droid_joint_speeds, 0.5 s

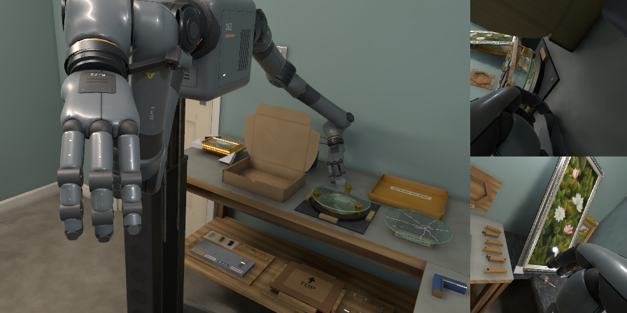R joints 0 22 62 131 16 -100 3, 271 -649 434, 13 -17 -98, 61 -77 21, 96, tips 17 -13 122, 29 106 123, 6 107 125, -18 107 121. L joints 8 57 -21 47 121 -70 -148, 399 529 18, 41 -4 -91, 0 100 -5, 46, tips 17 -5 123, 28 -92 125, 6 -44 71, -13 -40 63. Torso joints 836. Base. Camera 493 -916 622, -33 87 -36, 92 38 7

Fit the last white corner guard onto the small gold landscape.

[0.00, 0.00, 0.01, 0.00, 0.00, 0.01, 0.00, 0.00, 0.000, 0.000, 0.000, 0.000, 0.000, 0.000, 0.000, 0.000, 0.000, 0.000, 0.000, 0.000, -0.37, 0.33, 0.10, 0.53, 0.29, 0.14, 0.17, 0.56, 0.000, 0.000, 0.000, 0.000, 0.000, 0.000, 0.000, 0.000, 0.000, 0.000, 0.000, 0.000, 0.002, 0.000, 0.000, 0.000]
